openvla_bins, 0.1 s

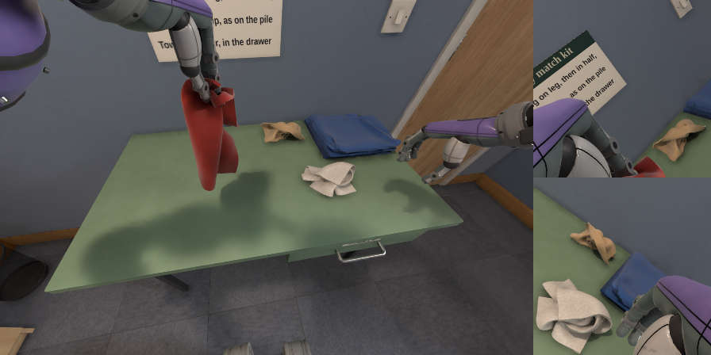R 328 -24 391, -7 67 74, -25 -73 64, 51, tips 15 14 124, 21 80 126, 4 80 126, -13 80 121. L -87 -144 276, 5 45 89, -19 88 -43, 4, tips 11 -31 125, 23 -48 125, 4 -52 127, -13 -48 122. Base. Head -9 49. Camera 1246, 0 -66 -75

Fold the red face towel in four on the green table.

128 128 128 128 128 128 134 128 128 128 128 128 128 128 128 128 128 128 128 128 128 128 128 128 128 0 128 128 128 128 128 128 128 128 128 128 128 128 128 141 128 128 128
